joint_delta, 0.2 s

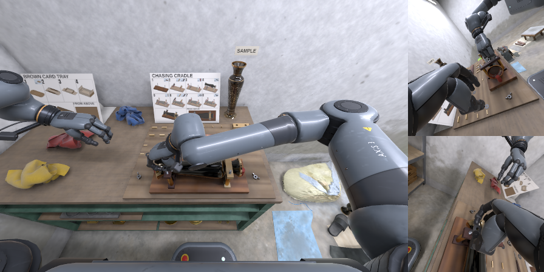R joints 80 40 -82 127 65 -50 36, 375 140 162, -6 -1 -100, 26 97 -3, 5, tips 17 30 108, 25 60 109, 6 44 68, -13 42 61. L joints 57 107 -65 97 159 -73 -88, 458 382 221, 3 -26 -97, -16 95 -26, 34, tips 17 -22 124, 26 -72 125, 6 -71 125, -13 -40 67. Torso joints 626. Base. Head 0 47. Camera 130 0 600, 68 0 -73, 0 -100 0

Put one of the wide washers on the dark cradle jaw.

R497506499512493498507497t501502499i500497498m500500500r500500500 L500500500501500500500500t500501500i500500500r500500499
